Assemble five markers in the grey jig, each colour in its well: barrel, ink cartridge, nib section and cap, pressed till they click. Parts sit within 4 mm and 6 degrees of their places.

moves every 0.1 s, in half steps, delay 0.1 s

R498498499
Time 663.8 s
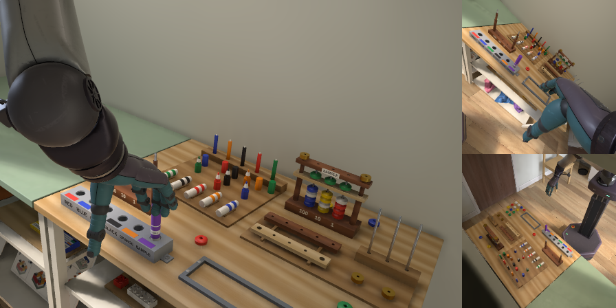C525 R472583363500600500542500591096t515488623i521606624m504606625r487607622l472604602e433469389

R498486499
R498464499
R498438499
R498414499
R498400499
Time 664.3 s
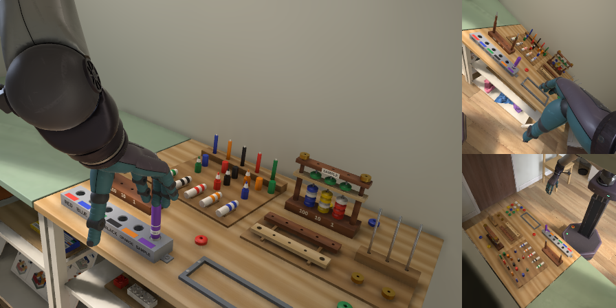C525 R472576363500600500542500591096t515488623i521606624m504606625r487607622l472604602e428464389

R496394499
R496412499
R498444499
hold
R499492498
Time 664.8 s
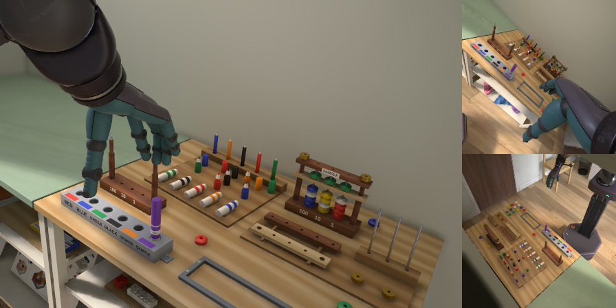C525 R472561363500600500542500591096t515488623i521606624m504606625r487607622l472604602e419455388

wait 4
R498498499
hold
hold
hold
Rr500498500
Ri501500500m501500500r500475500l501490505
Ri502500500m502500500r501445484l504460505
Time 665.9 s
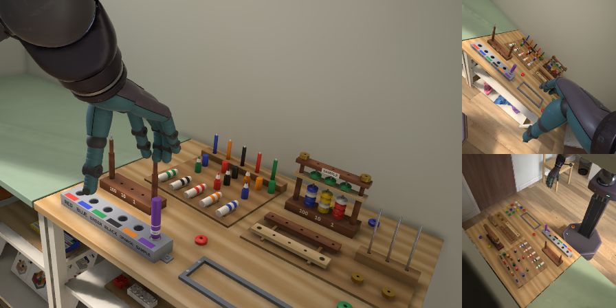C525 R472561363500600500542500591096t515488623i521606624m504606625r487600622l472602603e419454388

Ri502500500r502441459l507438483
Rr502462446l506448457
Rr501487462l503476456
Rr501499484l500498475
Rr501500496l500501491
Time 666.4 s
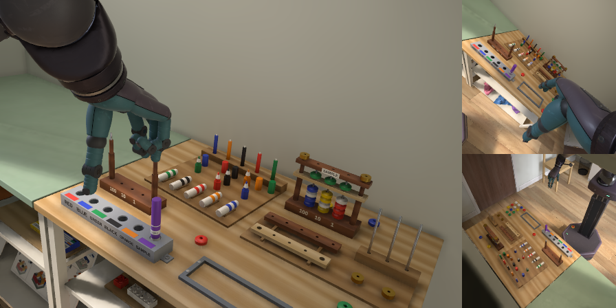C525 R472561363500600500542500591096t515488623i523606624m506606625r490540568l478539564e419454388

Rl501500496 B501500499
Rr500500499l501500498 B508501496
Rl500500499 B520502489
R499500502 B535503481
B547503474
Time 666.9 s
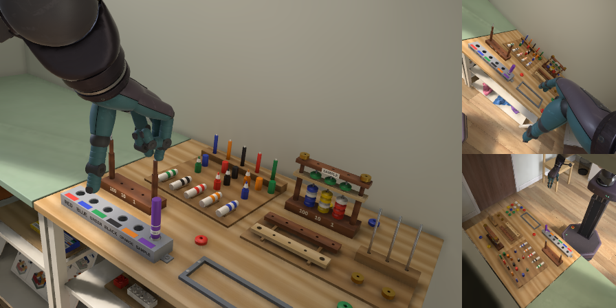C525 R475560366500600500545500590096t515488623i523606624m506606625r490540566l479539560e423454393

B556504469
B561504466
B563504464
B561504465
B556504469
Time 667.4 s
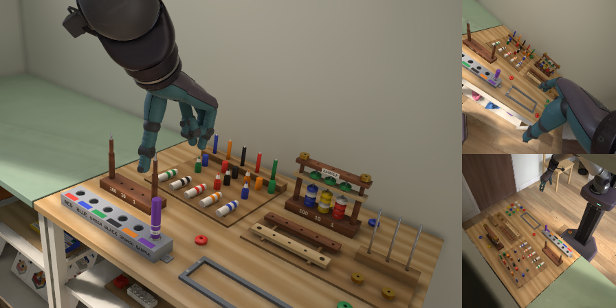C525 R489561382500600500555500584096t515488623i523606624m506606625r490540566l478539560e440454414

B547504474
B536503480
B523502487
hold
hold
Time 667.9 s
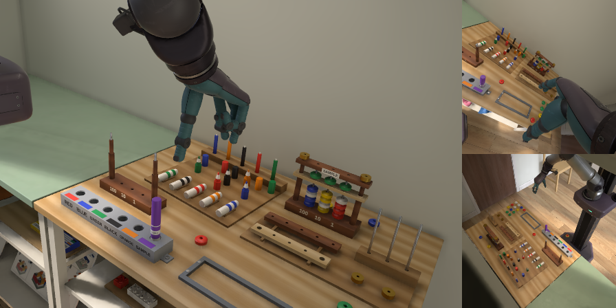C525 R498561389500600500560500580096t515488623i523606624m506606625r490540566l478539560e451454424

hold
hold
hold
hold
hold
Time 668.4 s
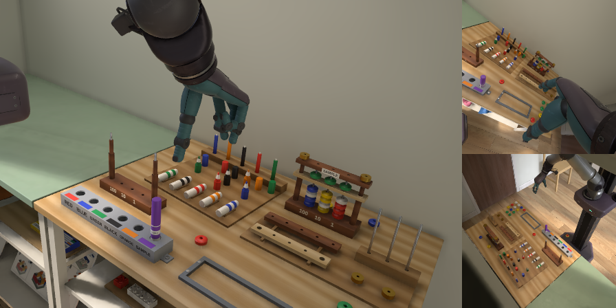C525 R498561389500600500560500580096t515488623i523606624m506606625r490540566l478539560e451454424

hold
hold
R498502499
R498514501e500514500
R498530501e500530500
R498548499e502548499
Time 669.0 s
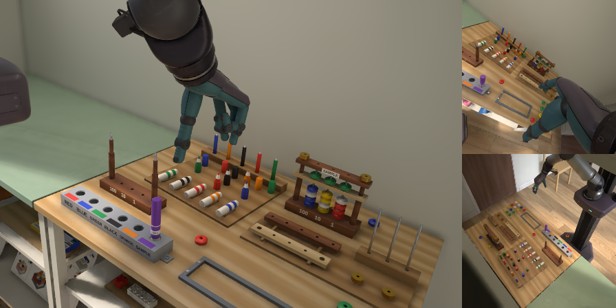C525 R498563389500600500560500580096t515488623i523606624m506606625r490540566l478539560e451456424

R498562499e506560498
R498564499e506562498
R498562501e504560499
R498556501e500556500
R498554501e500556500
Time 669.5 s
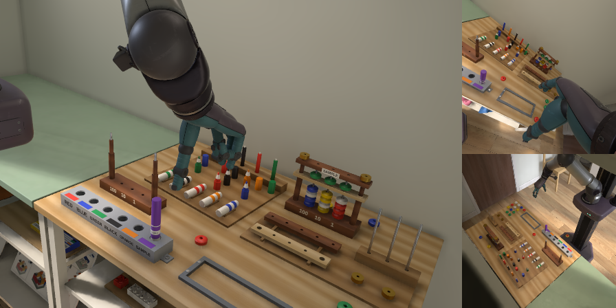C525 R498575389500600500560500580096t515488623i523606624m506606625r490540566l478539560e452468424

R498554499e500556500
R498554499e500556500
R498556499e500556500
R498554499e498556501
R498554499e498556501
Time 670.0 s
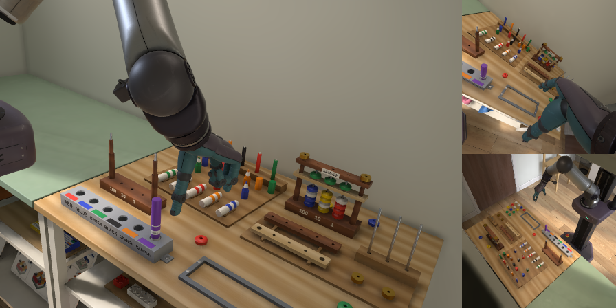C525 R497586389500600500560500580096t515488623i523606624m506606625r490540566l478539560e452479424

R498548501e494554502
R498538501e492546502
hold
hold
hold
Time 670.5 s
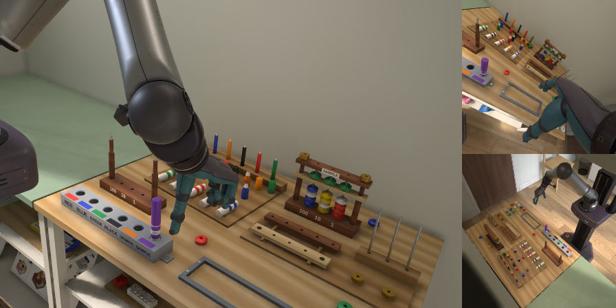C525 R497593389500600500560500580096t515488623i523606624m506606625r490540566l478539560e451487424

hold
R498508525499510496500t500505501i501492501m500494500
R500514556497520490500t500512501i500485501m500488500
R501526591498532486500t500512501i500486501m500488500
R502534609498540484500t500513500i500489500m500488500
R500542616496546486500t500512500i500489500m500488500
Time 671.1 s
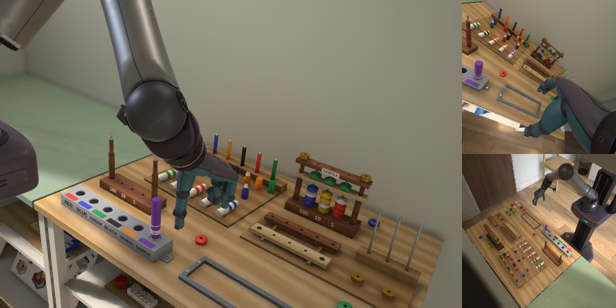C525 R498595398505600499568498573078t515500624i523591626m506594625r490540566l478539560e444484431

R500548618497548488500t500513500i500489500m500488500
R500550618495548489500t500513500i500489500m501488500e436516594
R500550618495548491500t500511500i500490500m501488500e434530602
R500550616496550493500t500509500i500495500m500495500e428542610
R502550615497550495500t500502500i500496500m500495500e424550611
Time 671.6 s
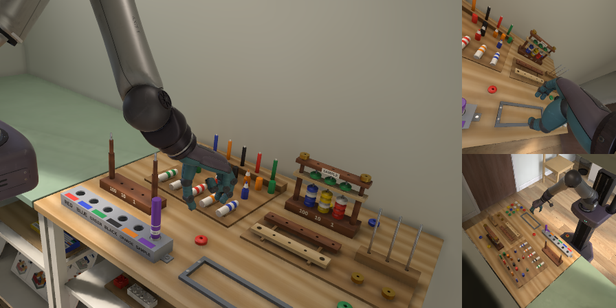C525 R500605421511599493588493548042t515518624i523574626m507576625r490540566l478539560e432487449

R503550613495550497500t500502500m500497500
R504550615495550497500t500506499i500495499m500495499r500500499l501500499
R505550612494550500500t500502500i500500499m500499500r499500500
R505550612494548500500i500501500r499500500
R505550611492548502500r500500501
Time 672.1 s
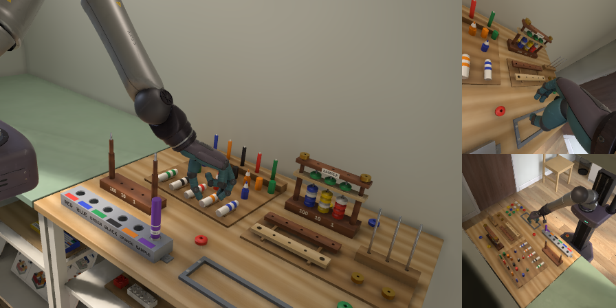C525 R501615444509599486599493515033t515523624i523570625m506571625r490540566l479539559e417499468

R506548608493548504500
R506548606491548505500
R507548604491548506500
R506548602489548507500
R506548602488548509500
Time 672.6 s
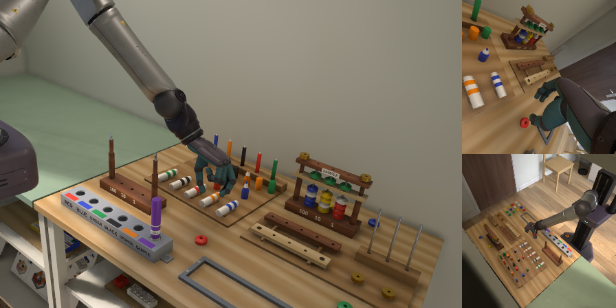C525 R502625465500598479598496483035t515522624i523572625m506572625r490540566l479539559e413513477

R507548597486546510500e542588524
R507548595487546512500
R508546593485546512500
R507544589485544512500
R506540577486538510500
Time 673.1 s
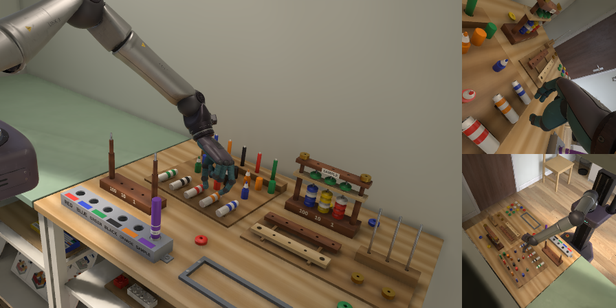C525 R503634485486595472588499452035t515522624i523572625m506572625r490540566l479539559e423532481

R504532561488530509500
R502518539493520506500
hold
hold
hold
